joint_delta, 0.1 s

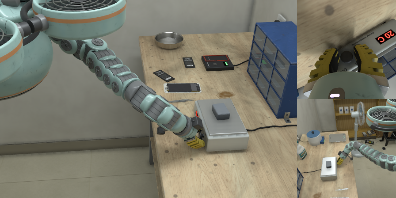R joints 73 24 15 3 53 -28 -52, 368 -521 936, 66 -20 -72, 64 65 41, 33. Torso joints 644. Camera -455 -985 1723, 64 53 -56, 64 -77 0

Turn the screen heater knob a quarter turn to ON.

R502502498498496501499507
